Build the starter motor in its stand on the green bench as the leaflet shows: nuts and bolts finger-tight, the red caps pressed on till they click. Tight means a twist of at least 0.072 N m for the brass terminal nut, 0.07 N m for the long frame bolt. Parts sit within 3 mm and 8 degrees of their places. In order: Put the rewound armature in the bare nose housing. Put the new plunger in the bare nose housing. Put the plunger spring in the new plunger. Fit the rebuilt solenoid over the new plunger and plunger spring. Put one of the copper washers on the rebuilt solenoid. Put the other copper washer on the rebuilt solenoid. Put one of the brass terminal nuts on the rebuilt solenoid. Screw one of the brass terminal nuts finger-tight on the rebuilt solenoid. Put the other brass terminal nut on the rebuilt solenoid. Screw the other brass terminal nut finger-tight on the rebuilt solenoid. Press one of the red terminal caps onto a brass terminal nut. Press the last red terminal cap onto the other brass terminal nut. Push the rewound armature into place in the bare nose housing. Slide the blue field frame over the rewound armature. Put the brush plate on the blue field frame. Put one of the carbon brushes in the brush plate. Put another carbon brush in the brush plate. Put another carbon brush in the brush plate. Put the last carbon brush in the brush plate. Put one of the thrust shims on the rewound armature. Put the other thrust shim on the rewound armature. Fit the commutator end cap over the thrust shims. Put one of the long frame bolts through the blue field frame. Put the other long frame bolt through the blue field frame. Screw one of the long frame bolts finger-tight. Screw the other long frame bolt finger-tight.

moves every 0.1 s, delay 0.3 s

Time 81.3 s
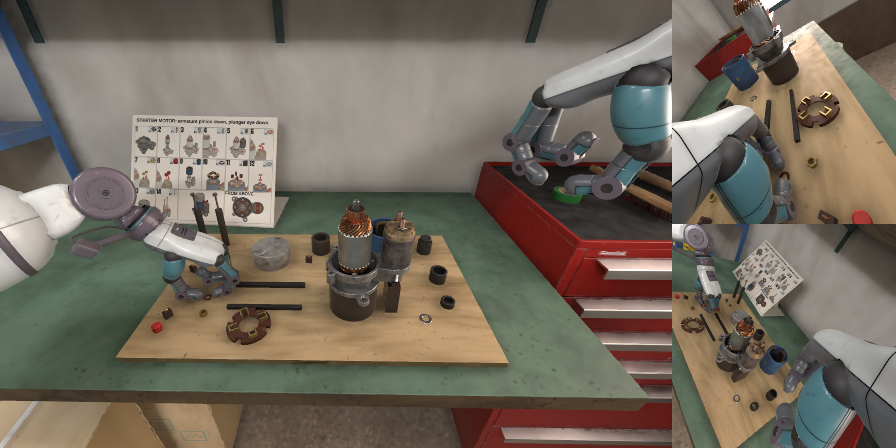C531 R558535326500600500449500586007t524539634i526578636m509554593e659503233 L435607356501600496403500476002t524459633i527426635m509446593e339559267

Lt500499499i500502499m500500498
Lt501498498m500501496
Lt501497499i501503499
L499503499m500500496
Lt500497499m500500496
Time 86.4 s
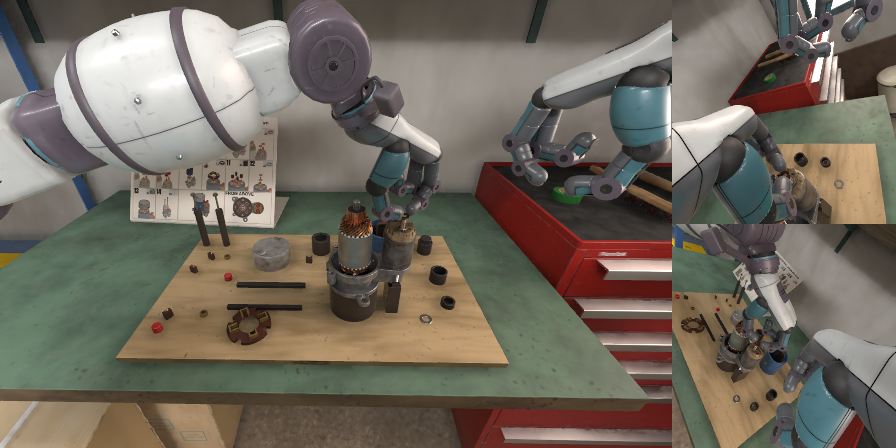C531 R558535327500600500449500586007t524539634i526578636m509554593e659504233 L523557348502600497417500445001t524458634i527428635m509445585e390532316

L500502500
L500502500
hold
hold
hold
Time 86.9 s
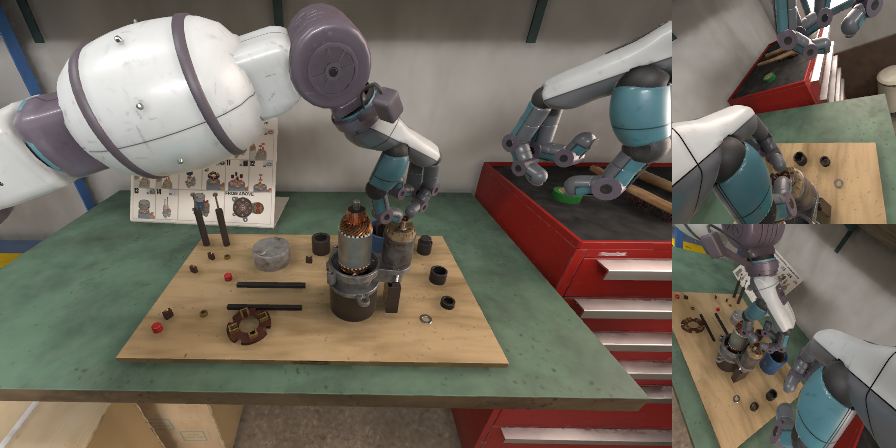C531 R558535327500600500449500586007t524539634i526578636m509554593e659504233 L523559349502600497417500445001t524458634i527428635m509445585e390533316

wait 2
L500502500
L500505500
L500506500
L500505500
L500503500
hold
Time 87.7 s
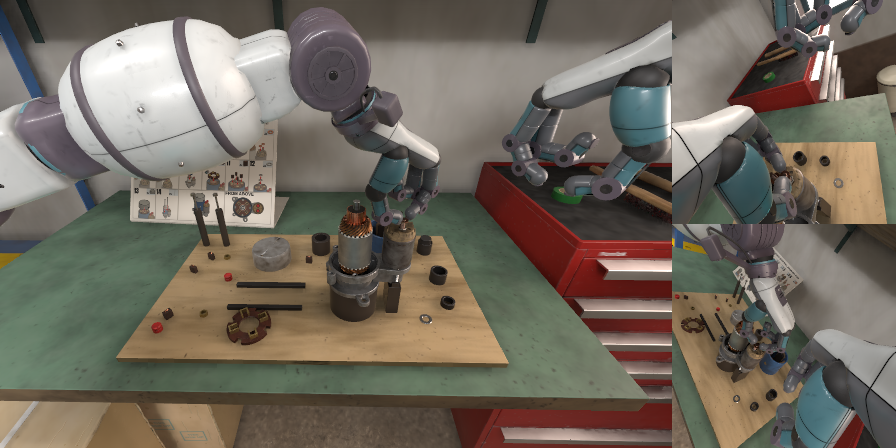C531 R558535327500600500449500586007t524539634i526578636m509554593e659504233 L523560349502600497417500445001t524458634i527428635m509445585e390534316

hold
hold
Lt500499499i500501499
Lt500501500i500501500
Li500499500
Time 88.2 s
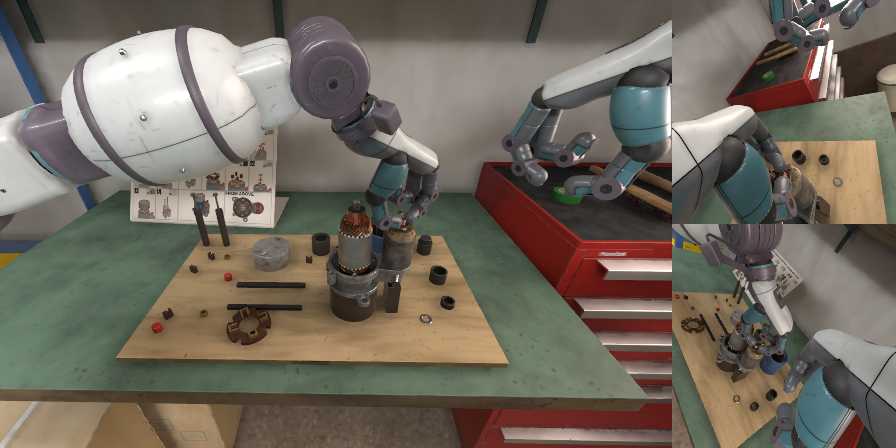C531 R558535327500600500449500586007t524539634i526578636m509554593e659504233 L523561349502600497417500445001t524458634i527428635m509445585e390535316

Lt500501500
Lt500502500i500497500m500500501
Lt500504500i499495500m500500503
Lt500502500i499495500m500500506
hold
hold
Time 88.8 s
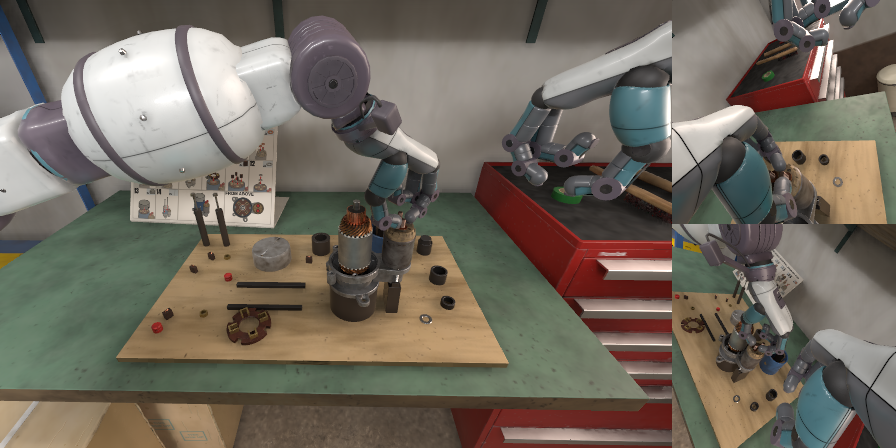C531 R558535327500600500449500586007t524539634i526578636m509554593e659504233 L523561349502600497417500445003t524460634i527426635m509445586e390535316

Lm500500502
L500496500
L500489500
L499477500500498500500
L497465500500496500500e503479499
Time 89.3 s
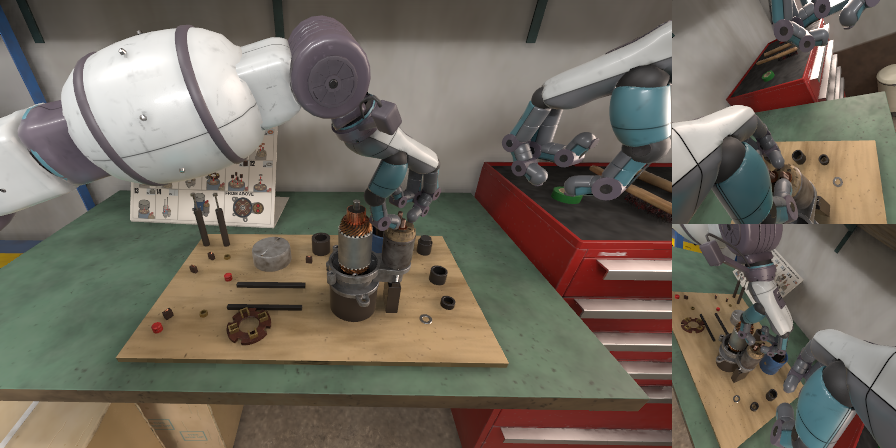C531 R558535327500600500449500586007t524539634i526578636m509554593e659504233 L523561349502600497417500445007t524461634i526422635m509446592e390535316

L492460499500495500500e499473496
L485462499500494500500
L475473499500493500500
L466484499500493500500
L457499498500492501500
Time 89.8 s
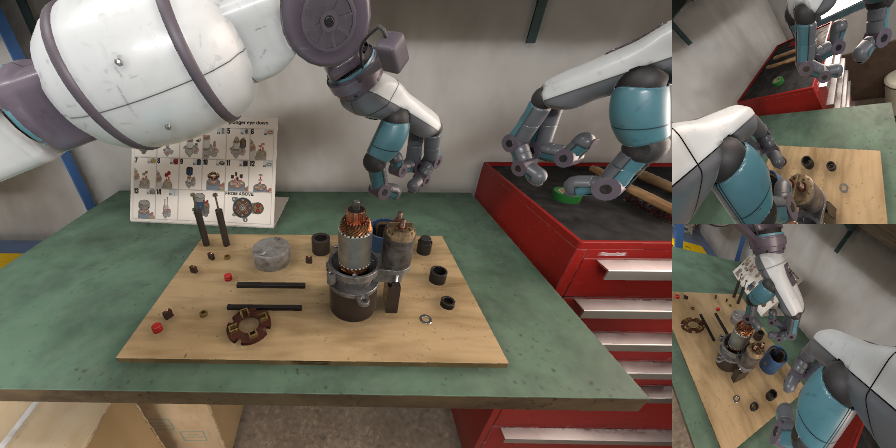C531 R558535326500600500449500586007t524539634i526578636m509554593e659503233 L520545348502600497420500439007t524461634i526422635m509446592e389525315

L452511497500490501500e460504475
L451520497500489501500
L453524497500488501500
L455529498500488501500
L456531498500487501500e465515471
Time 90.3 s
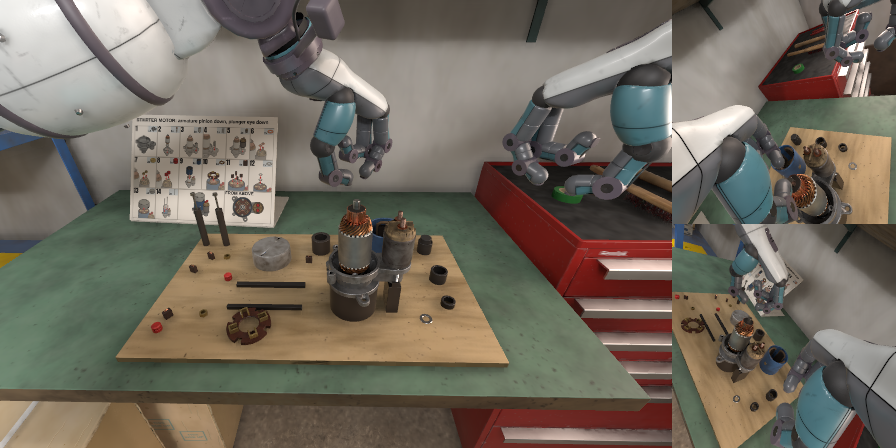C531 R559535326500600500449500586007t524539634i526578636m509554593e659504233 L499545347502600499431501427007t524461634i526422635m509446592e372525304

L456533498500487501500e466513469
L457532498500487501500
L457533498500488501500
L457532498500488501500
L457533498500488501500
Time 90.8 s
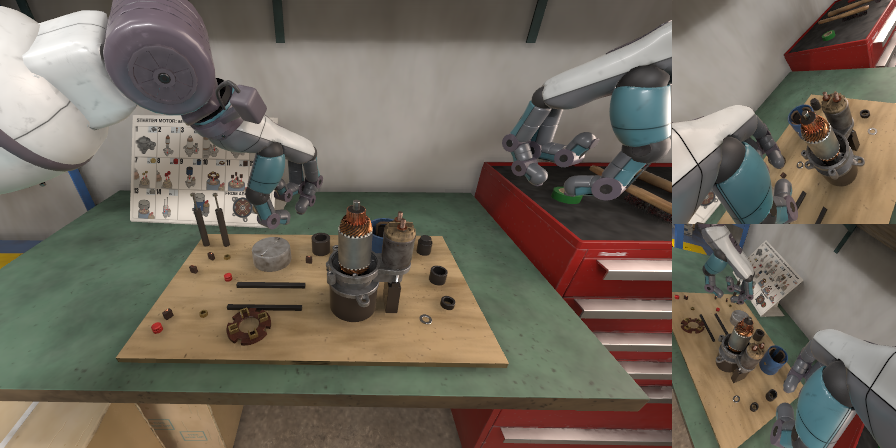C531 R559535327500600500449500586007t524539634i526578636m509554593e660504233 L476561347502600499449500414007t524461634i526422635m509446592e354534289

L457533498500488501500e476511466
L457533498500489501500e476509464
L457532498500489501500
L458534497500490501500
L461535498500491501500
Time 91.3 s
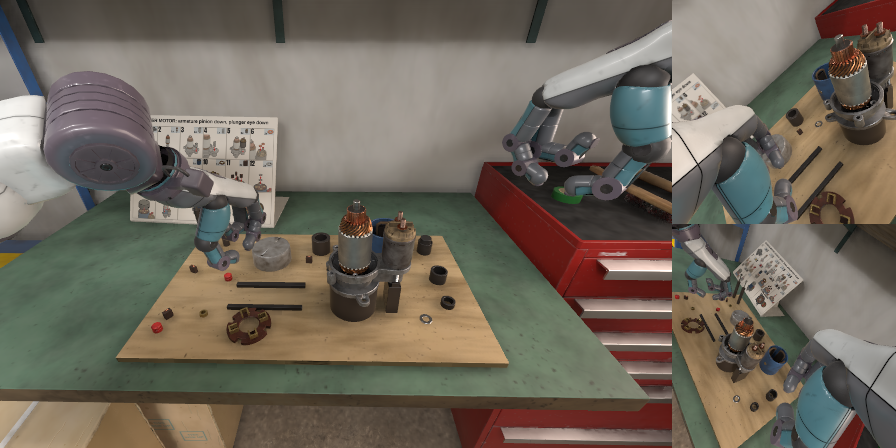C531 R558535326500600500449500586007t524539634i526578636m509554593e659504233 L454577346501600500468500405007t524461634i526422635m509446592e341540272

L469534498500493501500
L480530499500496501500
L491521500500498500500
L497511500
hold
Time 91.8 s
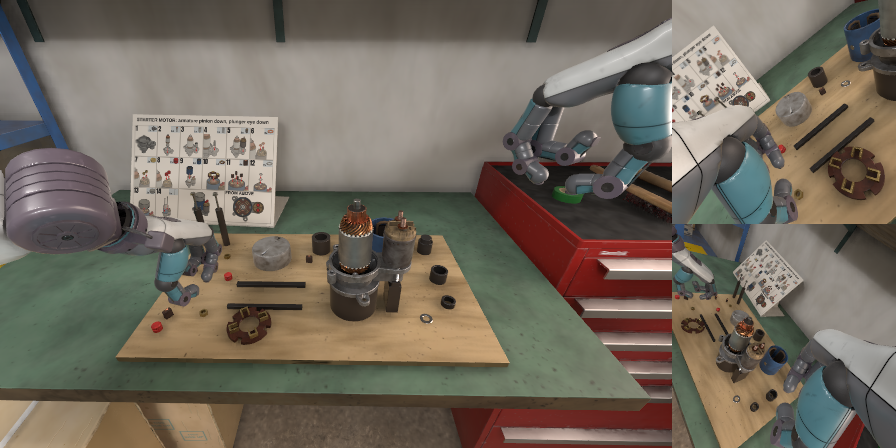C531 R559535326500600500449500586007t524539634i526578636m509554593e660503233 L437594345500600500482500402007t524461634i526422635m509446592e333546257

hold
hold
L500509500500499501500t500503500i500497500
L501518500e501503502
L501522499e501504501
L500518500501500500500e500503499
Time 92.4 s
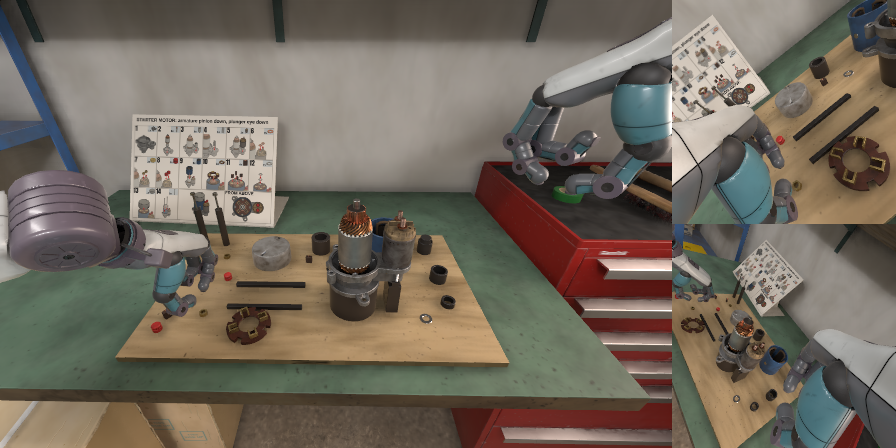C531 R558535326500600500449500586007t524539634i526578636m509554593e659503233 L436596345500600500483500402007t524461634i526422635m509446592e333547256

L500514499
L500508500
L500504500
hold
hold
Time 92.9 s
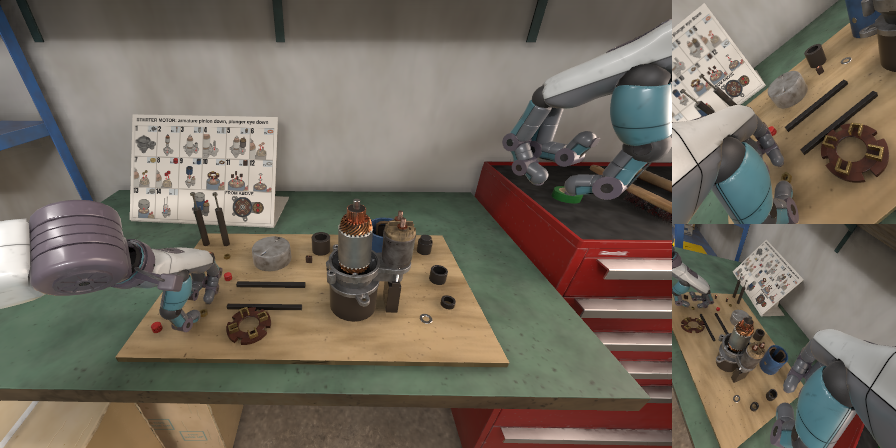C531 R558535326500600500449500586007t524539634i526578636m509554593e659503233 L436605345500600500483500401011t524464634i526419635m509446592e333549256

L500500500
Lt500497500i500502500
Lt500493500i500505500
Lt500494500
Li501505500
Li501505500
Lt500499499i501505500
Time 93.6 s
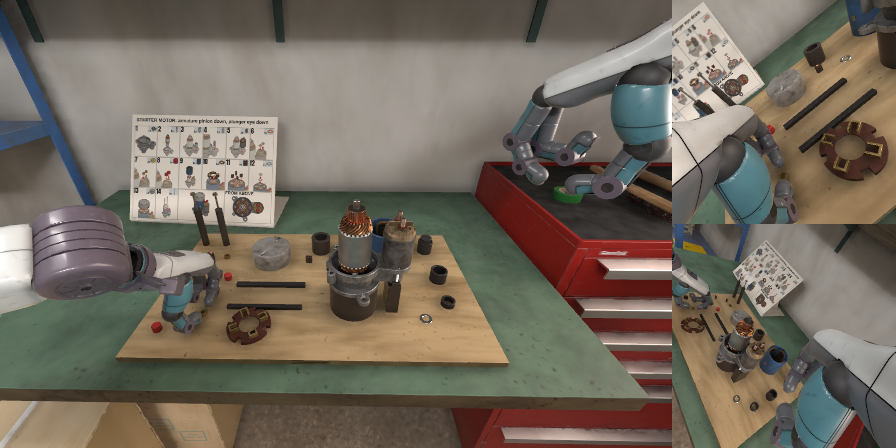C531 R558535326500600500449500586007t524539634i526578636m509554593e659503233 L436606345500600500483500401005t524460634i526422635m509446592e333549256

Lt500497499i500505500
Lt500497500i500505500
Lt500501500i500501500
Lt500499498i500502498m500500499
Lt501497497i501504497m500501496
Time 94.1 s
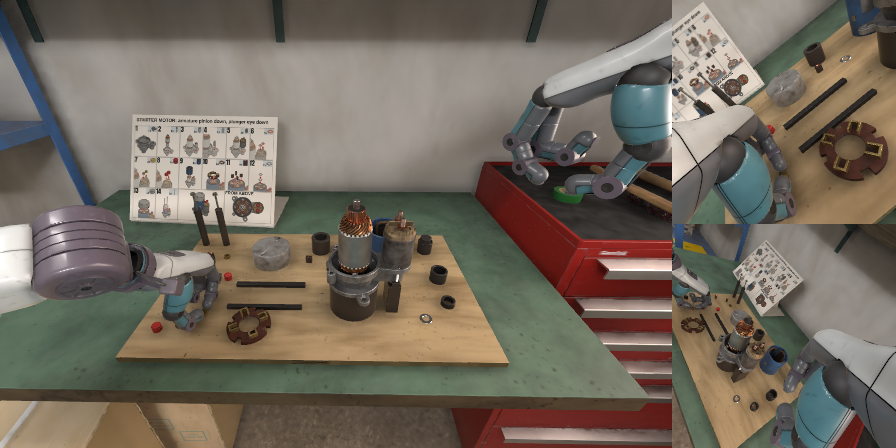C531 R558535326500600500449500586007t524539634i526578636m509554593e659503233 L436606345500600500483500401000t524457633i527429636m509446592e333549256

Li501503498
Lt501495499i501504499m500500496
Lm500500496
Li500504498m500500496
Lm500500496
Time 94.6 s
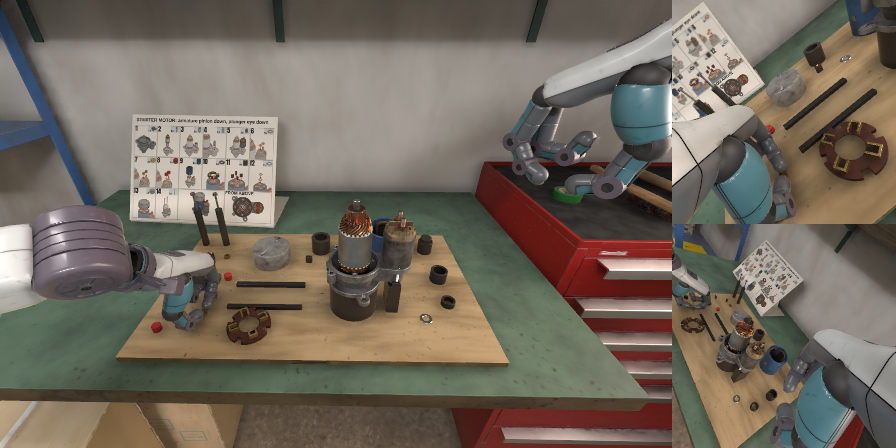C531 R558535326500600500449500586007t524539634i526578636m509554593e659503233 L436606345500600500483500401000t524457633i527430635m509446589e333549256

hold
Lm500500496
hold
L500501500
Lm500499498
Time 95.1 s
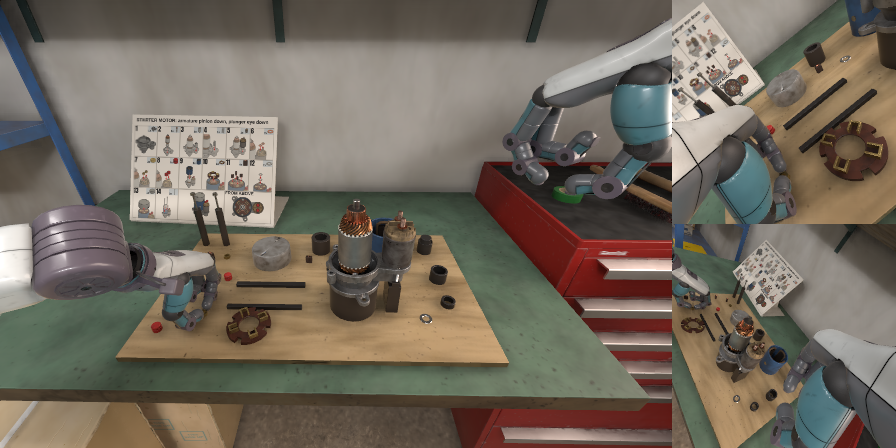C531 R558535326500600500449500586007t524539634i526578636m509554593e659503233 L436606345500600500483500401000t524457634i527430636m509446583e333549256

hold
hold
L500495500
L500487500
L502473501500502500500
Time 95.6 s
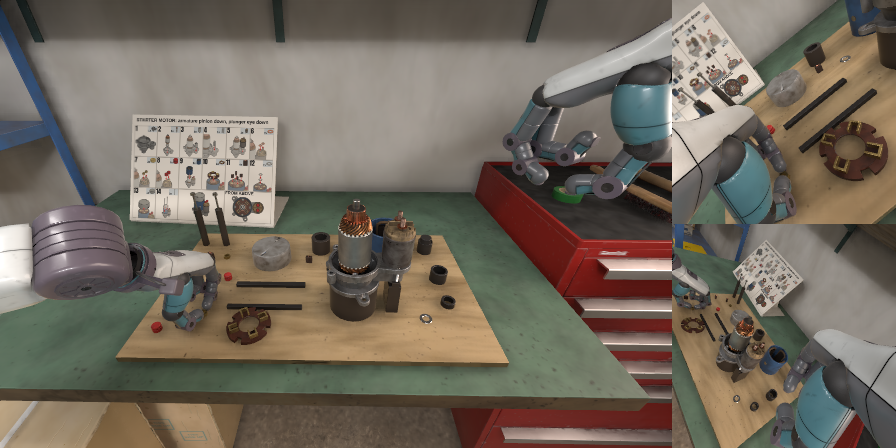C531 R558535326500600500449500586007t524539634i526578636m509554593e659503233 L436606345500600500483500401000t524457633i527430636m509445579e333549256

L505460501500504500500
L511451502500507500500
L518449502500509500500e506483515
L526451503500510500500e512482524
L532454504499510500500e515483530
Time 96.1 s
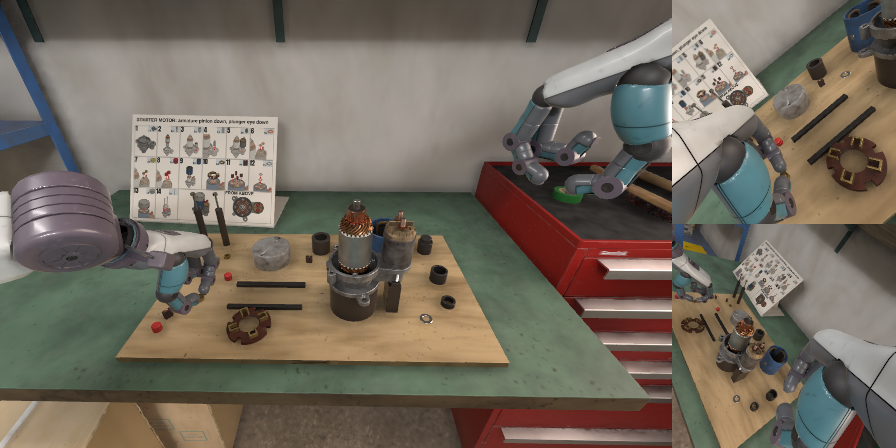C531 R558535326500600500449500586007t524539634i526578636m509554593e659503233 L438591345500600500478500402000t524457634i527430635m509445579e334546258

L538458505499511500500
L541463505499512500500
L545466506500512500500
L547469506500512499500e529485539
L549472506500512499500e529484537
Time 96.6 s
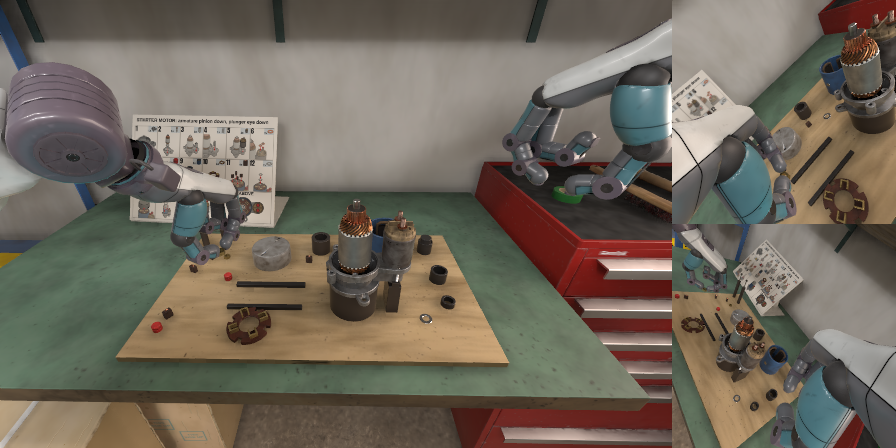C531 R558535326500600500449500586007t524539634i526578636m509554593e659503233 L455568347499600500460500408000t524457634i527430635m509445579e342538273

L550474506500513500500
L551477506500513500500
L552478506500512499500
L552479506500512499500e538487534
L552480506500512499500e541486531
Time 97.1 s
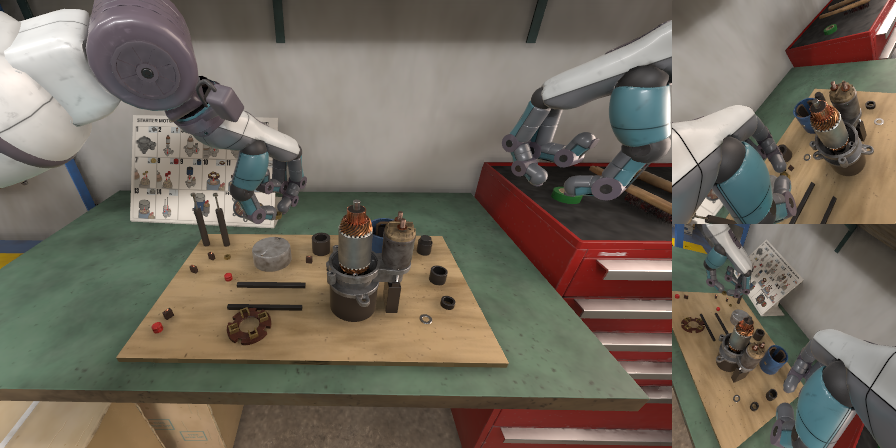C531 R558535327500600500449500586007t524539634i526578636m509554593e659503233 L480555350499600500441499420000t524457634i527430635m509445579e358531293

L553481506501511500500e543486530
L553485506501510499500e544489528
L552493506500509499500
L547502506500508499500
L535516505500507500500
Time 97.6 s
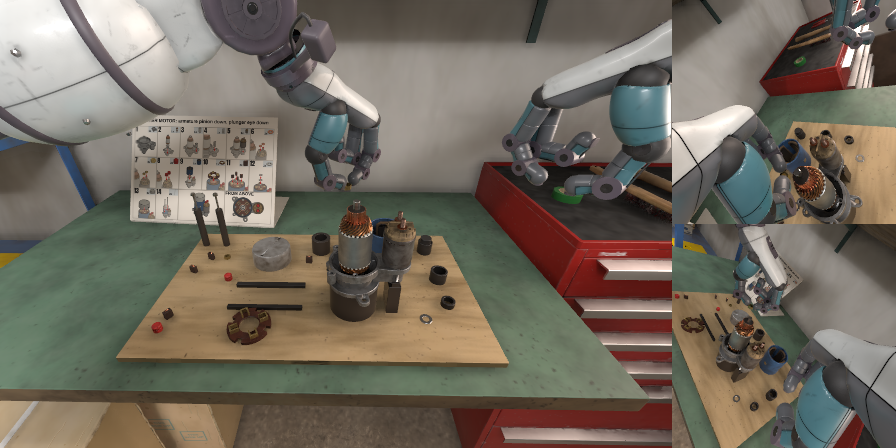C531 R558535326500600500449500586007t524539634i526578636m509554593e659503233 L507545352499600500426499433000t524457634i527430635m509445579e380524310

L522526503501505500500
L510528502501503499500
L503522500e497510500
L500512500e497504499
hold
